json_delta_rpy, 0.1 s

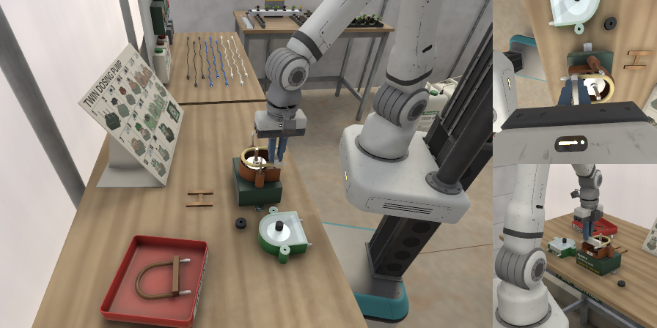R 392 233 132, 0 0 -100, 95 31 0, 11. Base. Camera 388 801 575, 10 -76 -64, -99 -16 3

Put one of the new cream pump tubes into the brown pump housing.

{"arm": {"position": {"x": -0.1, "y": -0.1, "z": -2.1}, "grip": 0.00}}
